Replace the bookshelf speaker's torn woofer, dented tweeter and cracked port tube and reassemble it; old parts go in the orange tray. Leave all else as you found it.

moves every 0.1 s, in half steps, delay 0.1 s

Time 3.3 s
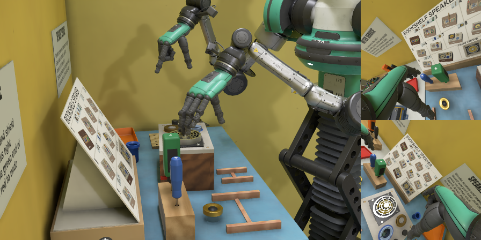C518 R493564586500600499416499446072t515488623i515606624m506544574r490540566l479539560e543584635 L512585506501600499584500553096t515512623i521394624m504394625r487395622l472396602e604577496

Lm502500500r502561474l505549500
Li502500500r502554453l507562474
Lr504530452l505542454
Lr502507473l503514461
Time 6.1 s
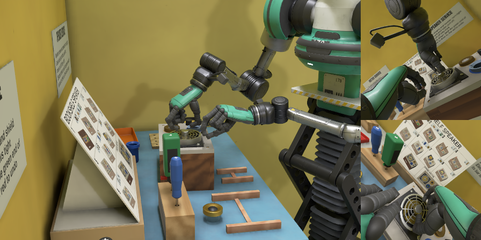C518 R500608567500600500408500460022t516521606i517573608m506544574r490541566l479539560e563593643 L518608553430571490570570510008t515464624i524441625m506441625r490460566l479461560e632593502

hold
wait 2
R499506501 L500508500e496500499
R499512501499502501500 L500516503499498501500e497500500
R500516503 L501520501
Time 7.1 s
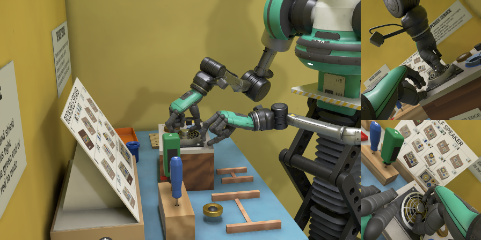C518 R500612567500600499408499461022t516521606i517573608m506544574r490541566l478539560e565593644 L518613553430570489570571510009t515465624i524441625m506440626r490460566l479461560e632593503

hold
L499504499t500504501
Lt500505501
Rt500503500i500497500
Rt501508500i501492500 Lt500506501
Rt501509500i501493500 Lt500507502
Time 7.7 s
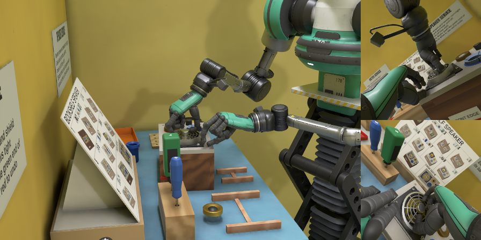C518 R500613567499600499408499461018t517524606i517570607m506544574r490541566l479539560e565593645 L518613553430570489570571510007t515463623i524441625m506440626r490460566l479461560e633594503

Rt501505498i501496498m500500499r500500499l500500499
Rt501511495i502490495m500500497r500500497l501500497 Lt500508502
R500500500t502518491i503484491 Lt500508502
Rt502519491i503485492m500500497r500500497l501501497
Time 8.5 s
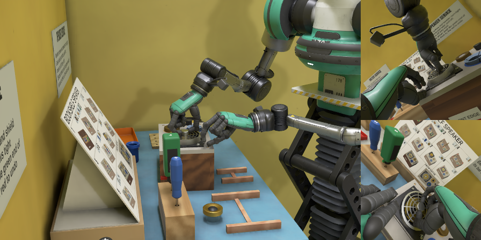C518 R500612568499600499408499461009t519530607i521564607m506544568r490540560l479540555e566593645 L518613553430570489569571510008t515464624i524441625m506440626r490460566l479461560e633594503

Rm500500497r500501497l500501498
Lt500511502
R499502496t502525485i502478486m500500497r500501498l500501498
R499498496t503528482i503475483
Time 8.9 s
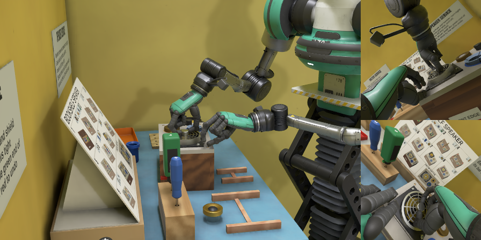C518 R500612568499600499408499461008t519530607i521564607m506544565r490541558l479540553e566593645 L518613553430570489569571510008t515464624i524441625m506440626r490460566l479461560e633594503

R499494496t503529481i503475482m500501498r499501498l500501499 Lt501511503
R497488500i506475481 Lt500512503
R497484500t505529480r499501499
R496480499t505531477i506472479 L500508500
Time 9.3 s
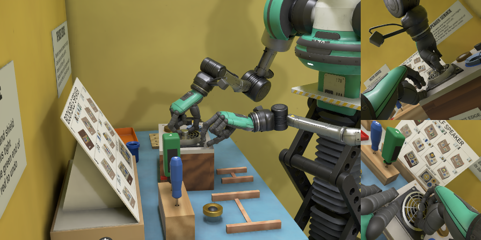C518 R501612567500600500408500461008t517531608i518564608m506545563r490542556l478541551e565593644 L517613553430570489569571510009t515465624i524441625m506440626r490460566l479461560e633594503

R497476500 Lt500512502
hold
R500498500
Lt500513502
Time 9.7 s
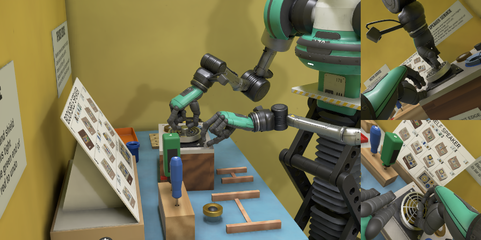C518 R500609567499600499408499461007t517532607i518564607m506545563r489542556l478542551e564593644 L517613553430570489569571510009t515465624i524441625m506440626r490460566l479461560e632594503

hold
Rt504528479i506473481r500501500 L500506500t500515502i500498500m500498500
Rt503525483i505476485m500501499r500501499l500500499 L500490500t500522501i500492500m500492500
Rt503521487i504479488 L504472496501500496500t500530500i500487500m500487500
Rt502517490i503483491 L517454475501500490500t500535497i500483500m500484499
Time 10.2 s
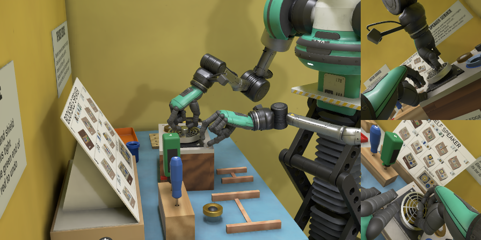C518 R500609567500600499408499461008t517532608i518564608m506545562r490543556l478542551e564593644 L517611553430570489570571510022t515473625i524436625m506436626r490460566l479461560e632594503

Rt502515491i503485492 L527442448503500480500t500534495i500483500m500483500e512478446
Rt502514492i503486493 L519434428506500472500t500517497i500483500m500482500e496466434
Rt502513493i503487494 L501436421506500466500t501504501i500483500m500482500e475456435
Rt501512494i501488494 L475440423506500460500t500500503i500482500m500482500
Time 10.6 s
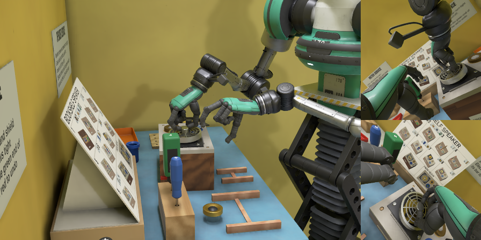C518 R500609567499600499408499461008t517531607i519564608m506546562r490543555l478542550e564593644 L521600542441581491580559512079t516508622i524414626m506413626r490460566l479461560e633590494

R497498500t501511494l501500501 L454444430506502460500t499505501i500484499m500483500
R500484500i501489494 L438448437507502459500i500490498
R507468496500502500500 L430450440507500459500
R531464478499510501500 L421452443507500459500t500501500
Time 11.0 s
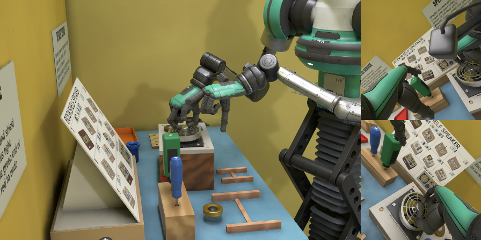C518 R501606567500600499408499461008t517531607i518563608m506546562r490543555l478542551e563593643 L510588526470595494594531514096t515512623i524397625m506394626r490460566l479461560e615577486

R560474458499520501500 L418462443507500462500i500497499
R585494450497528503500t501511495i502490495 L421480446507500465500
R596510455497534503500 L431500453506500469500
R602520484496536504500t501510495 L454518470504500479500
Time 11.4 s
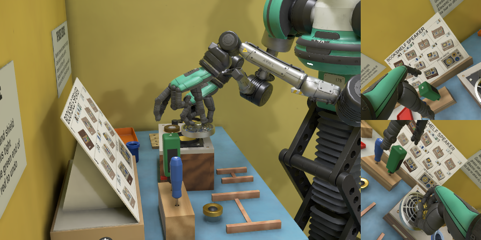C518 R513604559498600498403498476008t517531607i518563608m506546562r490543555l478542551e566595636 L497584516493600498599507514096t515512623i524396625m506394626r490460566l479461560e601566488

R602522515496538504500e564512513 L477530486501500490500
R593528546497534503500 L493526496500498497500
R579538560497530503500
R555558556499522501500
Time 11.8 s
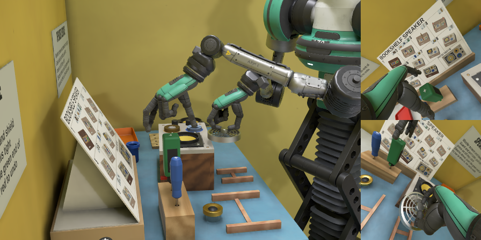C518 R532609563495600496400495501008t517531607i518563608m506546562r490543555l478542551e579598637 L492588513501600500599499515096t515512623i524396625m506394626r490460566l479461560e594562492

R535576538500514500500
R520582523501508499500
R510578513500504500500
R504572507500502500500e507492521
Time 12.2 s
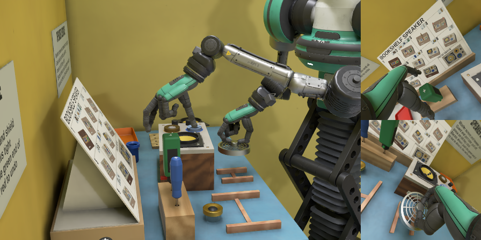C518 R539624570494600496401495511008t517531607i518563608m506546562r490543555l478542551e589595649 L492588513501600500599500515096t515512623i524396625m506394626r490460566l479461560e594562492

R504570504e500494514
R503564503
R501554501
R501538501
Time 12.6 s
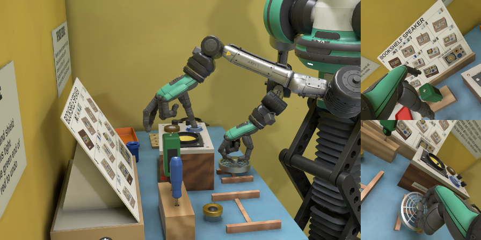C518 R539639570494600496401495512008t517531607i518563608m506546562r490543555l478542551e590593652 L492588513500600500599500515096t515512623i524396625m506394626r490460566l479461560e594562492

R500524500
R500512500
hold
hold
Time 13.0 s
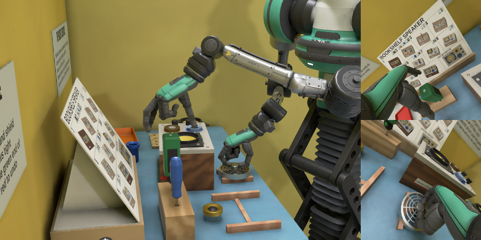C518 R539642570494600496401495512009t517531607i518563607m506546562r490543555l478542551e591593652 L492588513500600500599500515096t515512623i524396625m506394626r490460566l479461560e594562492

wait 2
Li499499500r500501505l500501501
Li498499500m499500500r499499525l501503513
Li498499500m498500500r496473550l499491538
Li498499500r496439548l494458546
Lr498440527l491437528
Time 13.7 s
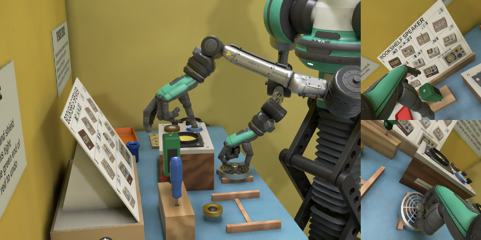C518 R539642570494600496401495512009t517531607i518563607m506546562r490543555l478542551e591593652 L492588513500600500599500515096t515512623i522395625m505394626r489458595l480464577e594562492

Lr501465505l495449506
Lr501485498l499474494
Lr500492499l501491496
Rt500505498i501495498 Lt500495502i500506501m500505500r500505499l500505502
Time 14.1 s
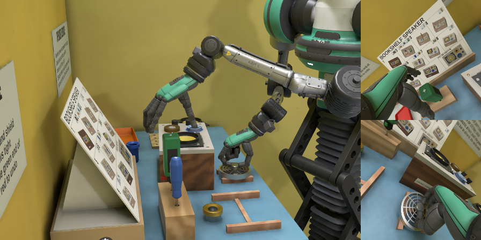C518 R539642570494600496401495512009t517531607i518563607m506546562r490543555l478542551e591593652 L492588513500600500599500515096t515512623i521396625m504394626r488399622l472401605e594562492

R500500500t500499500i500499500 Lt500490502i500511501m500511500r500512500l500505502
Ri500501500 Lt500489501i500510500m500511500r500512500
R500498500t500498500i500502500 Lt500489500i500506499m500511500r500505500l500501501
R500490500t500498500i500503500 Lt500500501i500495500m500499500r500501500l499497499
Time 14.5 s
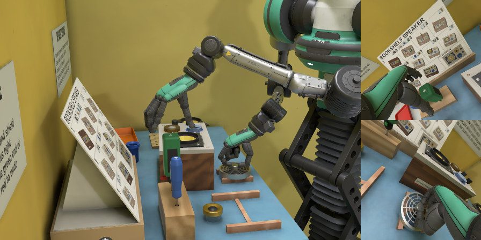C518 R539642570494600496401495512010t517530607i518563608m506546562r490543555l478542551e591593652 L492588513500600500599500515084t515504625i521407626m504403626r487406622l473408608e594562492

R500476500t500497500i500503500 Lt500496500i500498501m499500500r500501500l499498499
R500466500t499496500i499504500m500499503r500499502l500499501 Lt500505498i500502499m499502499r500502500l500501500
R500464500m500498507r500498506l501497503 Lt500497499i500503499m500504500
R500472500t500498500m500498507r500499504l501498505 Lt500502499i500500499m500503500
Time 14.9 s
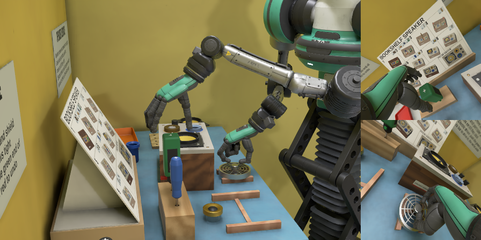C518 R539638570494600496401495512015t517526607i518567608m506545563r490543556l478541551e591593652 L492588513500600500599500515078t515499626i521407627m504406625r487408622l472407608e594562492

R500484500m500499507r500497504 Lt500498499i500502499
R500492500m500500505r500499505l500500502 Lt500498500i500502500m500501500
Rm500500504l500500502 Lt500497500i500502500
Rr500501503 Lt500494501i500504501m500502500
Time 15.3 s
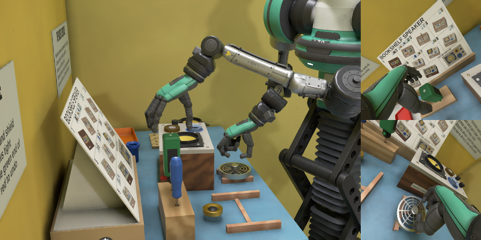C518 R539634571494600496401495512017t517524607i517569608m506543572r490540562l479539556e591594652 L492588513500600500599500515074t515499625i521409625m504409625r488409622l473408608e594562492

Rr500500502l501500502 Lt500499500i500501500m500501500
Lt500497500i500502500m500501500
Rl500500502 Lt500491500i500504500m500503500
Lt500501500i500499500m500499500
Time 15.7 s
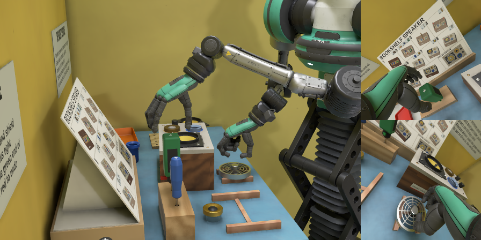C518 R539634571494600496401495512017t517524607i517569608m506543574r490540566l479539558e591594652 L492588513500600500599500515068t515495625i521412626m504411625r488409622l473408608e594562492

Rl500500501 Lt500504499i500497500l500502501
hold
L500506500t500498500i500504500m500505500r500505500l500507501
L500520500t500495500i500504500m500505500
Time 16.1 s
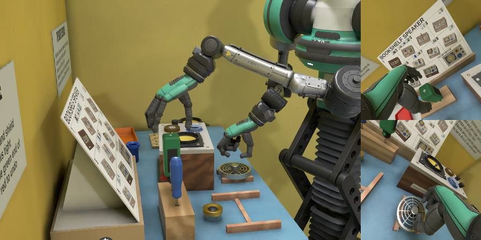C518 R539634571494600496401495512017t517524607i517569608m506543574r490540566l478539559e591594652 L492588513500600500599500515071t515496624i521410626m504410625r488409622l473410609e594562492

L500540500499500499500t500495500i500504500m500505500r500505500
L501558499t500496500i500504500m500504500r500504500
L500570500t500499500i500501500m500501500e511520503
L500578500t500492500i500504500m500503500e513520504
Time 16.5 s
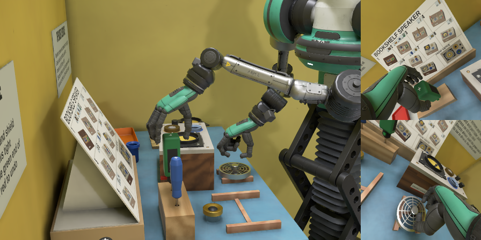C518 R539634571494600496401495512017t517524607i517569608m506543574r490540566l478539559e591594652 L492597513501600499599499515059t515490625i521416626m504416625r488416622l473415609e595565493

L499570499t500499500i501500500m500501500
L500552500t500493500i500504500m500503500
L500532500t500502500i500500499m500500499
L500514500m500499500
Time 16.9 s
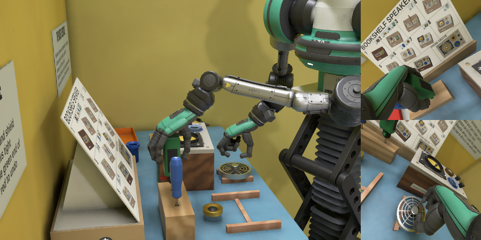C518 R539634571494600496401495512017t517524607i517569608m506543574r490540566l478539559e591594652 L492611513501600499599499515051t516485625i521419625m504419625r488417622l473415609e598569494

Li500499500m500499500
hold
hold
Lt500495500i500506500m500506500r500506500l500505500
Lt500493500i500510500m500511500r500511500
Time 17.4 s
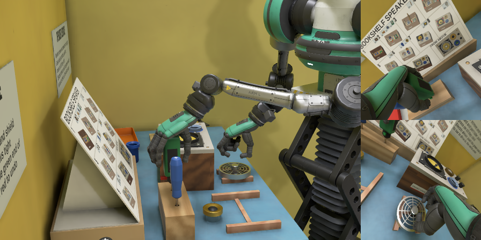C518 R539634571494600496401495512017t517524607i517569608m506543574r490540566l478539559e591594652 L492611513501600499599499515053t515487625i521419625m504419625r488418622l473417609e598569494

Lt500495500i500505500m500505500r500505500l500505500
Lt500496500i500505500m500505500r500505500l500505500
Lt500492498i500505499m500503499r500505500l500508500
Lt502470491i500517496m500509497r500506500
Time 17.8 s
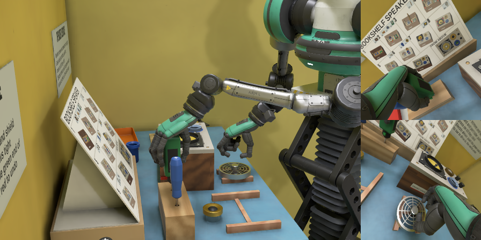C518 R539634571494600496401495512017t517524607i517569608m506543574r490540566l478539559e591594652 L492611513501600499599499515041t515482625i521426625m504426625r488426622l473423609e598569494

Lt505454480i499526492m500514495
Lt505456481r500507498
Lt504460484m501515496l500503500
Lt502467488i500522494m501513496
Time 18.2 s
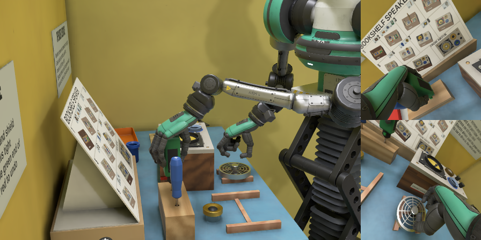C518 R539634571494600496401495512017t517524607i517569608m506543574r490540566l478539559e591594652 L492611513501600499599499515035t517477624i520427625m503427625r487430621l472429609e598569494

Lt500473492i500518496m501509498r501504499
Lt499481496i500513498m500507499r501502500
Lt498487497i500509498m500505499r501501500
R500490500 Lt497493499i500506499m500504499
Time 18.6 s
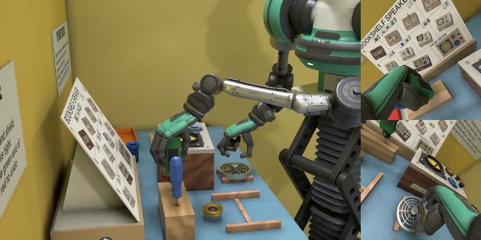C518 R539634571494600496401495512017t517524607i517569608m506543574r490540566l478539559e591594652 L492611513501600499599499515037t517479624i521427625m504427625r487430622l472431609e598569494

R500474500e493502499 Lt497495499i500505499m500503499r500501500
R500450500e492502494 Lt497496499i500504499
R501430499500502500500e492504489 Lt498493499i500505499
R501426499e493506484 Lt499488498i500507499m501504499
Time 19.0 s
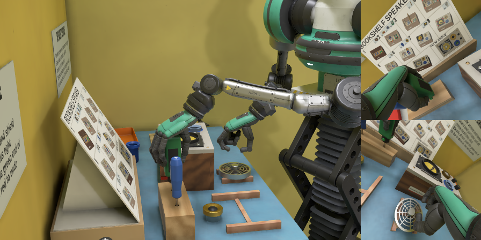C518 R539625571494600496401495512017t517524607i517569608m506543574r490540566l478539559e590594651 L492611513501600499599499515038t515481624i521427625m504427625r487429622l472431609e598569494

R500442500 Lt500482496i500511498m501506498r500502499
R500464500 Lt500480496i500512498r500503499
Lm500507499l500501500
R500496500 Lt499482497r501502500
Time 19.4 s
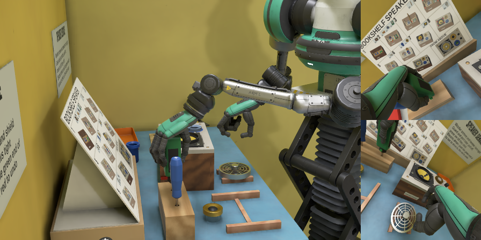C518 R540616571494600496401495513017t517524607i517569608m506543574r490540566l478539559e589595648 L492611513501600499599499515037t516479624i521428625m504427625r487430621l472431609e598569494

Lt499485497i499510498m500506499
Lt499488498i500508499m500505499
Rt500500501i500501502m500500501 Lt499490498i500507499
Rt501495508i500508511m499501512
Rt500482516i501522517m498514534
Rt500470515i504531513m499544547
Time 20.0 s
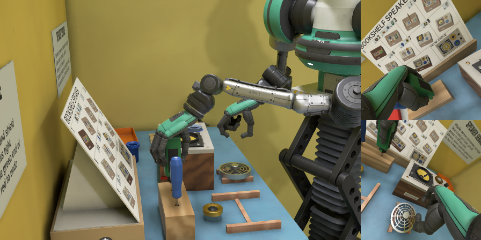C518 R539616571494600496401495513029t518518616i517580620m505545589r490540566l478539559e589595648 L492611513501600499599499515038t515480624i521427626m504427626r488429622l472432609e598569494

Rt500471507i506523505m501558536
Rt498481500i506510500m502548515
Ri503505499m502525502
hold
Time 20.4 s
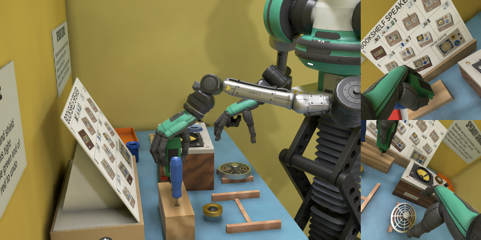C518 R539616571494600496401495513096t516489623i523603625m506602625r490540566l478539559e589595648 L492611513501600499599499515038t515480624i521427626m504427626r488429622l472432609e598569494

hold
Lt499491499m500504499
R500496500500498503500 L500492500t500484497i499510498m500506498
R497488500503494506500 L500474500t501472492i499517496m500510497r500504499
R493480499507492513500 L500448500t502463487i499522494m500513496r500505498
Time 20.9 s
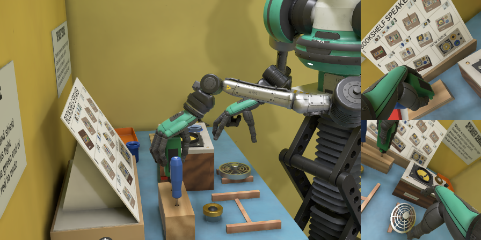C518 R539616571493600497401493511096t515488623i523606624m507606626r490540566l478539559e588595649 L492610513501600499599499515037t516479624i521428626m504427626r488430622l472432609e598569494

R489474500510488521500 L501422501r500506498
R486474500511484526500 L504412504500506500500t502462486i499523493m501514495l500502500
R486474500511482528500 L506418511500514500500r501504499
R483474500511482531500 L508434517500524500500
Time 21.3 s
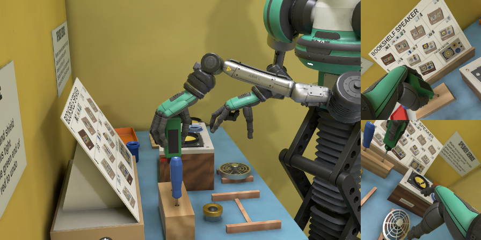C518 R536611571479598502402479501096t515488623i523606624m507606626r490540566l478539559e584594650 L492596514501600499599500512036t516479624i520428626m504428626r487430621l472433609e596565492

R482476501510482533500 L513454524500532500500
R482478501508482534500 L514466528500538500500
R482478501508482534500 L515474533500540500500
R482478501505482534500 L515476533500540500500
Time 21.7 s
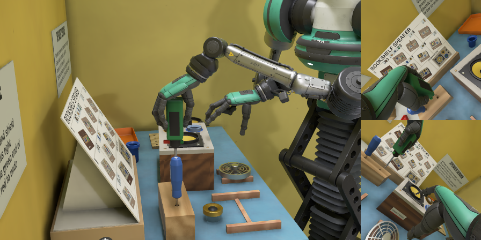C518 R532606571456590505410457487096t515488623i523606624m507606626r490540566l478539559e579592655 L495587519500600499599499489036t516479624i520428626m504428626r487430622l472434609e596563490

R480478503504484535500 L515478530500540500500
R480478503501484535500 L515478530500540500500
R480480503498484535500e464472532 L515478530500540500500
R480480503497486537500e464470529 L514478531500540500500
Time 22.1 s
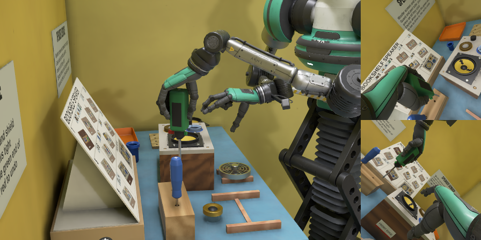C518 R527601571435576501426437476096t515488623i523606624m507606626r490540566l478539559e573587661 L498584525500600499592499462036t516479624i520428626m504428626r487430622l472434609e595561489

R479480504495486535500e467470527 L514480531501540499500
R479480504494486534500 L515480533501540499500
R482484504493488530500 L517482531500540500500
R483484503493490527500 L515480530500540500500
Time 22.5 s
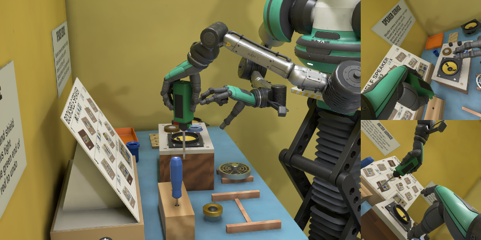C518 R522596571419558492446420472096t515488623i523606624m507606626r490540566l478539559e566581667 L501580531500600499578499437036t516479624i520428626m504428626r487430622l472434609e593559490

R486488503491492523500 L515480530500540500500
R487490501491492520500 L514480531500540500500
R489490503494494517500 L514480531500540500500
R490490501494496514500 L515482533501540499500
